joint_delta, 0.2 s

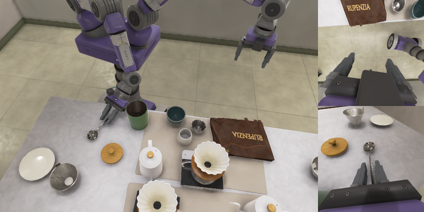R joints -63 84 -13 87 -83 51 -46, 457 178 24, 79 -24 -56, -16 -97 18, 26. L joints 70 16 -12 69 0 76 -81, 111 679 279, 0 0 -100, 0 -100 0, 94. Torso joints 300. Camera 841 607 855, -54 -23 -81, -40 92 0

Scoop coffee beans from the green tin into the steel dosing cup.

R502502499498499499500495
